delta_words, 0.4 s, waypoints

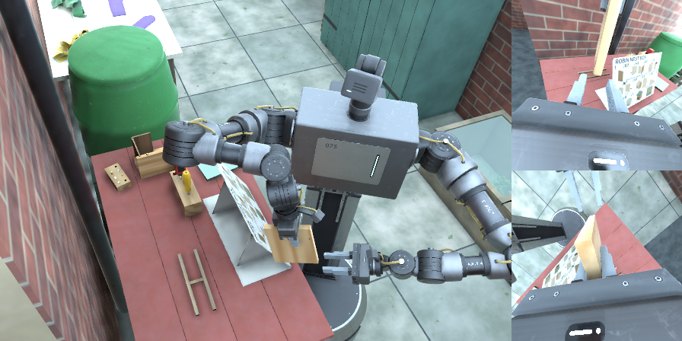R 156 1156 757, 26 97 -5, -18 0 -98, 15. L 258 1251 740, -95 27 17, 18 0 98, 37. Base. Camera 1576, 3 75 66, 100 -4 0

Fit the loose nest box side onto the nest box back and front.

R up 21 tipaway 0 close 14 L right 0 B500500500
